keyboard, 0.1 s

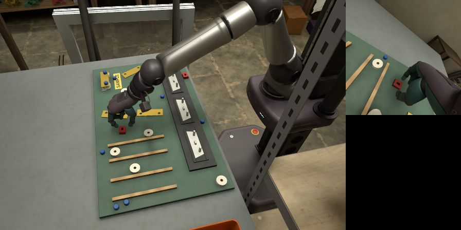R -166 689 568, 0 100 0, -100 0 -10, 19, tips 15 23 124, 15 70 125, 6 43 75, -10 40 66, -22 39 60. Base. Camera 737, 1 75 66, 100 -1 0

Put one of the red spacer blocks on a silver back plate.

-
